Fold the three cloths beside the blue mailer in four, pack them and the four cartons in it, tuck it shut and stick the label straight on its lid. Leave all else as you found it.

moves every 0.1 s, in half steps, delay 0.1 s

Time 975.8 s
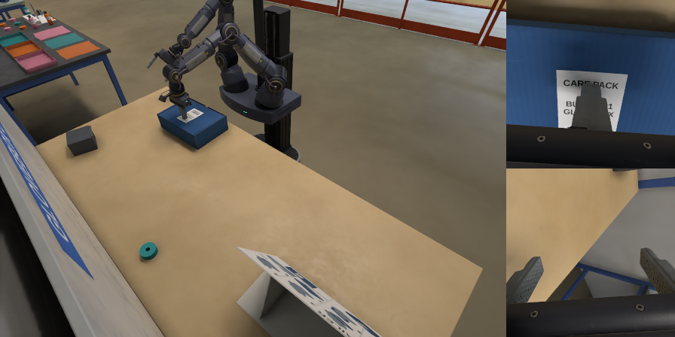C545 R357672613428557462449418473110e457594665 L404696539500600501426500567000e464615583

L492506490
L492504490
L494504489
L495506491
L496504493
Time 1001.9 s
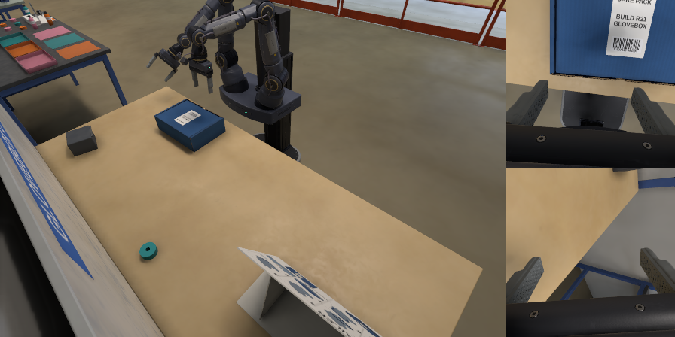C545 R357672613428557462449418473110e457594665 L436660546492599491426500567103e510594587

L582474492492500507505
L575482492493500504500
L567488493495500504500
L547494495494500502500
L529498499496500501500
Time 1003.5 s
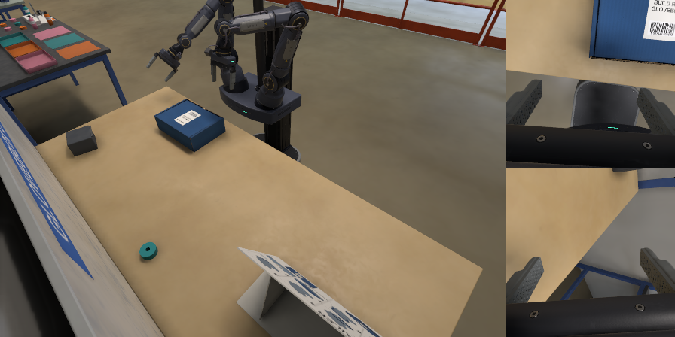C545 R357672613428557462449418473110e457594665 L456656543487598485426501568108e539599573

done
